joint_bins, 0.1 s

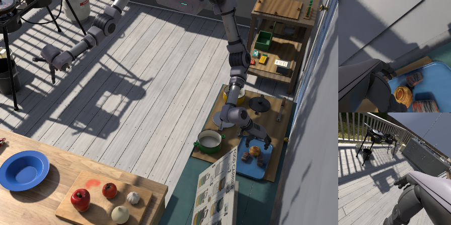R joints 53 6 33 -20 -109 142, 576 -419 260, 13 -3 -99, -84 -53 -9, 96, tips 15 -12 123, 26 105 124, 5 106 125, -16 106 122, -40 102 103. L joints 1 28 64 -10 -81 113, 312 627 80, -3 6 -100, 42 -91 -7, 73, tips 15 -3 124, 25 -91 125, 5 -91 125, -11 -40 66, -27 -38 60. Torso joints 708. Base. Camera 1545 869 1500, -60 -37 -71, -53 85 1

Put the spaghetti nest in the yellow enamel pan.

128 128 128 128 128 128 255 128 128 128 128 128 128 128 128 128 128 128 128 128 128 128 128 126 123 126 133 130 195 128 128 128 128 128 128 128 128 128 128 128 128 128 128 128 128 128 128 128
